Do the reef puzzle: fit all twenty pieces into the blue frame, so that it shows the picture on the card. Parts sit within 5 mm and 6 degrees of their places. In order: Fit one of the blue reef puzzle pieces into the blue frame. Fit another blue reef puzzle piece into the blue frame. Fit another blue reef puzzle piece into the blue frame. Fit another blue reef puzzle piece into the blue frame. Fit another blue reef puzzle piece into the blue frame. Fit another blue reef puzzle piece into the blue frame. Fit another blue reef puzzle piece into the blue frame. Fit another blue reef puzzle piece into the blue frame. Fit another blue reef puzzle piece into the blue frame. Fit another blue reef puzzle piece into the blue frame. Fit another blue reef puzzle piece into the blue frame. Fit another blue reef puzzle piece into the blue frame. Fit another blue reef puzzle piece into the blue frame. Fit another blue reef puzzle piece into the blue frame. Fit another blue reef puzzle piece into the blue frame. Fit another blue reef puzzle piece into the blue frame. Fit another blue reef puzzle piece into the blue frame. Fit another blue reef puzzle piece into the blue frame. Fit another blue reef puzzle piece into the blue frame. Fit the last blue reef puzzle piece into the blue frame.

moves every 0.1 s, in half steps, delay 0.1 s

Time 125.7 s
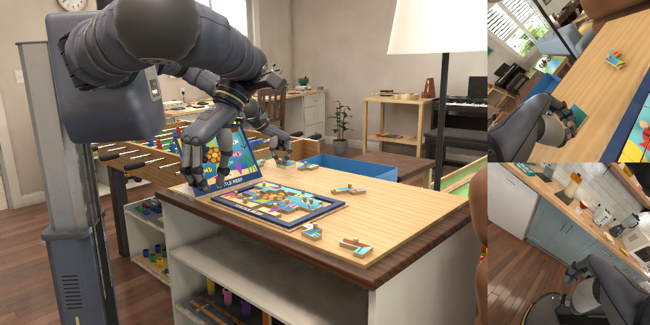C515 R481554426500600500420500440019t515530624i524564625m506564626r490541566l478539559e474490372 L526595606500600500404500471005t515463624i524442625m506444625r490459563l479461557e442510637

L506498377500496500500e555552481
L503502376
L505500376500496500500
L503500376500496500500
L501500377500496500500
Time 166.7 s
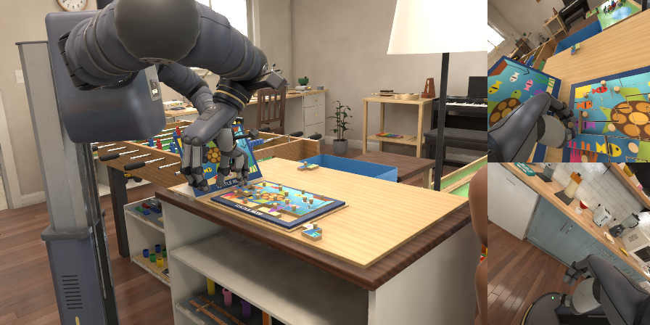C515 R481554426500600500420500440019t515530624i524564625m506564626r490541566l478539559e474490372 L491603579503600495465496406005t515465625i524444625m506446625r490459563l478461557e454530629

L500506500
L502504499
L503502501
hold
L498500501
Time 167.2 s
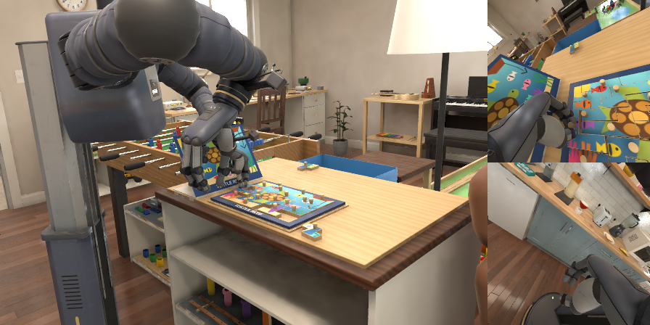C515 R481554426500600500420500440019t515530624i524564625m506564626r490541566l478539559e474490372 L492604579504600495465496406005t515465625i524444625m506446625r490459563l478461557e454530628

L496502500
L497502499
L501502497
hold
L502500499
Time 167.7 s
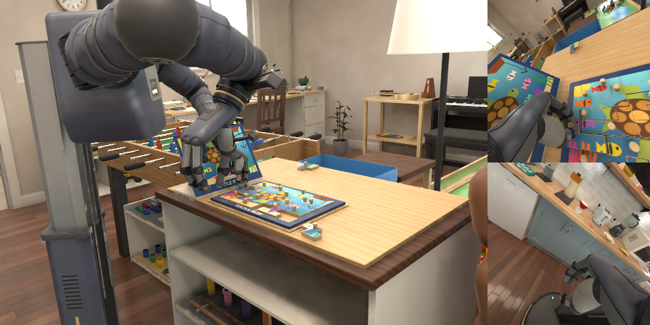C515 R481554426500600500420500440019t515530624i524564625m506564626r490541566l478539559e474490372 L491604579504600495465496406005t515465625i524444625m506446625r490459563l478461557e454530628

L503502501
L501502504
L499502503
L498504501
L499508498
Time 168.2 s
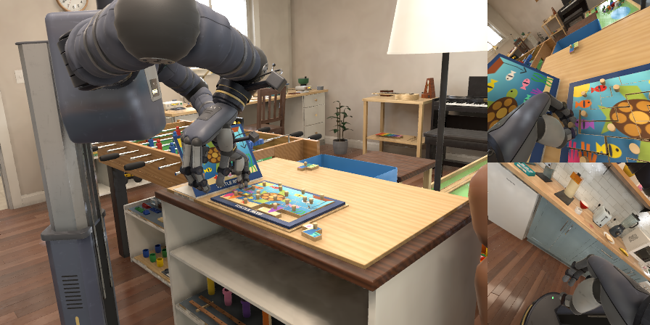C515 R481554426500600500420500440019t515530624i524564625m506564626r490541566l478539559e474490372 L491605579504600495465496406005t515465625i524444625m506446625r490459563l478461557e454530628

L499510498
L500510500
hold
hold
L498500501t500497499i500501500m500500501
Lt500499500m500501500
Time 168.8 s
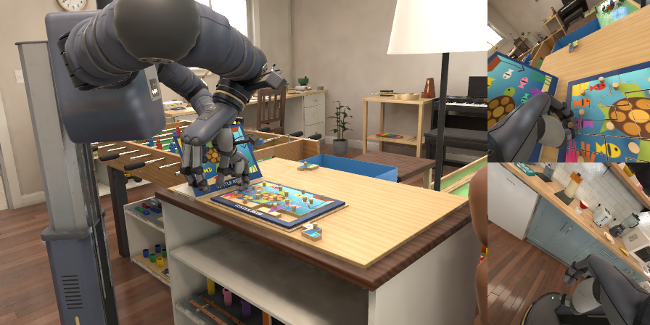C515 R481554426500600500420500440019t515530624i524564625m506564626r490541566l478539559e474490372 L491607579504600495465496406005t515465625i524444626m506445625r490459563l478461557e454531628

L500498500t500501500i500499500m500499500
L500494500t500502500i500498500m500498500
L500484500t500504500i500496500m500496500
L501474504t500505500i500495500m500495500
L515468518t500503500i500494500m500494500r500500501l500500501
L534466538503502501500i500496500m500495500r500500502l500500502
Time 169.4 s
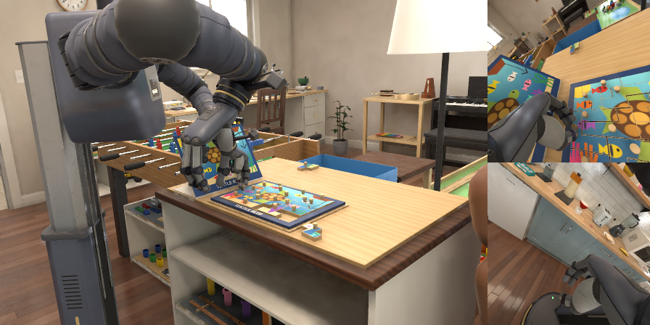C515 R481554426500600500420500440019t515530624i524564625m506564626r490541566l478539559e474490372 L492603580503600495465496406015t515470625i524440626m506441625r490459563l478461557e453530629

L554478561503504501500
L569492576501504502500r500500502
L573498583501506502500l501500501
L574498585502506499500r500501501
L574498585502506499500
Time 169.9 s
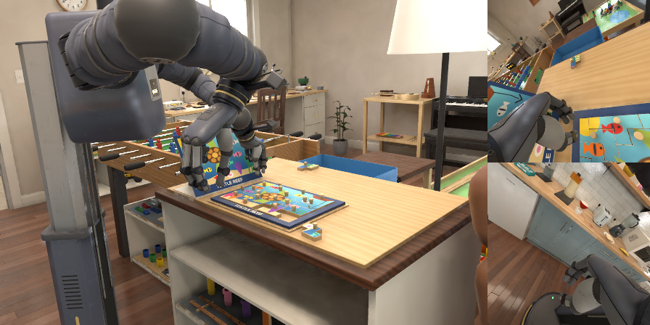C515 R481554426500600500420500440019t515530624i524564625m506564626r490541566l478539559e474490372 L508599598502600496461497408019t515470625i524437626m506437625r490459566l479461559e450519633

L573500583503506501500e507484502
L571500584503504501500e511488500
L573498583502504499500
L573498583504506499500
L573500583504506499500
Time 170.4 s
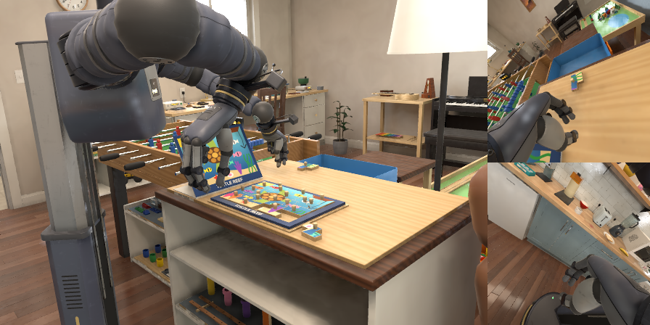C515 R481554426500600500420500440019t515530624i524564625m506564626r490541566l478539559e474490372 L529599621501600497457498410019t515470625i524437626m506437625r490460566l479461560e451516634

L573500583503506501500
L573500581503504501500
L569502576502504499500
L562506570502504499500
L546518553504504499500
